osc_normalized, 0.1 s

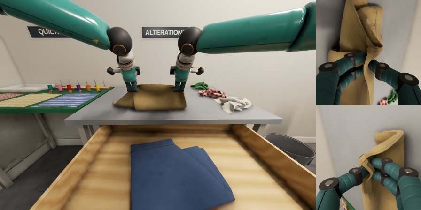R 708 -96 880, 69 0 -73, -73 0 -69, 0, tips 0 -5 142, 12 9 145, -12 9 145. L 709 112 880, 69 1 -73, 73 0 69, 0, tips 0 7 142, 12 -9 145, -12 -8 144. Base. Head 0 23. Camera 195 0 1001, 92 0 -39, 0 -100 0

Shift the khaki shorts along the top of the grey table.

[-0.056, 0.000, -0.064, 0.001, 0.022, -0.001, 1.00, 0.000, 0.000, 0.000, 0.000, 0.000, 0.000, 0.000, 0.000, 0.000, -0.058, 0.000, -0.063, 0.000, 0.012, -0.001, 1.00, 0.000, 0.000, 0.000, 0.000, 0.000, 0.000, 0.000, 0.000, 0.000, 0.000, 0.000, 0.000, 0.000, 0.000]
